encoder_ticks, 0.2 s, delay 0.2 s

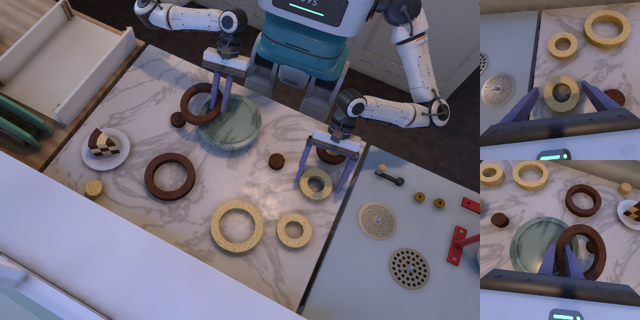R joints 56 45 -61 142 -134 104 73, 408 -155 952, 53 5 -85, 10 -99 0, 22. L joints 40 43 -45 124 -146 97 57, 502 213 912, 54 4 -84, 6 -100 -1, 111. Torso joints 366. Base. Camera 980 111 1914, -40 -13 -91, -39 92 4
2689,2566,1360,3668,522,3228,2878,22,2506,2532,1541,3461,383,3157,2695,111,366,0,0,2048

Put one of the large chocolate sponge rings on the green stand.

2795,2433,1240,3622,545,3198,2890,20,2505,2532,1541,3462,383,3156,2695,111,366,0,0,2048
